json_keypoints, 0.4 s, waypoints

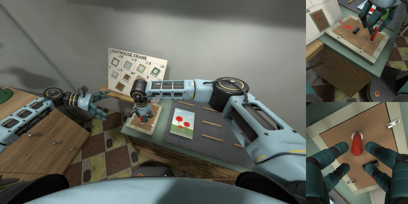R 414 51 76, -1 0 -100, 71 70 -1, 23, tips 19 -20 131, 19 20 131, -19 20 131, -19 -19 131. L 445 237 151, 12 -89 -44, -97 -21 16, 112, tips 19 88 117, 19 -88 117, -19 -88 118, -19 87 118. Base. Camera 128 1 602, 60 -1 -80, -1 -100 0
{"right": {"points": [414.5, 51.6, 196.2, 398.6, 35.9, 76.4, 429.2, 66.3, 76.1], "thumb": [18.5, -19.7, 131.3], "index": [18.6, 19.6, 130.6], "middle": [-18.6, 19.7, 131.1], "ring": [-18.6, -19.4, 131.0]}, "left": {"points": [430.9, 343.5, 203.4, 381.6, 223.0, 161.0, 508.9, 250.2, 140.5], "thumb": [18.6, 88.5, 117.3], "index": [18.6, -88.5, 117.3], "middle": [-18.6, -87.9, 117.6], "ring": [-18.6, 87.5, 117.9]}, "base": [0.0, 0.0, 0.000]}

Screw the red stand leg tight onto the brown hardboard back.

{"right": {"points": [419.2, 57.2, 196.3, 409.9, 37.2, 76.4, 427.3, 76.5, 76.2], "thumb": [18.5, -19.2, 130.8], "index": [18.6, 19.1, 130.6], "middle": [-18.6, 19.0, 130.8], "ring": [-18.6, -19.4, 130.8]}, "left": {"points": [430.9, 343.5, 203.5, 381.7, 223.1, 161.0, 508.9, 250.3, 140.5], "thumb": [18.6, 88.5, 117.4], "index": [18.6, -88.6, 117.6], "middle": [-18.6, -88.5, 117.0], "ring": [-18.6, 88.7, 117.7]}, "base": [0.1, 0.0, 0.000]}
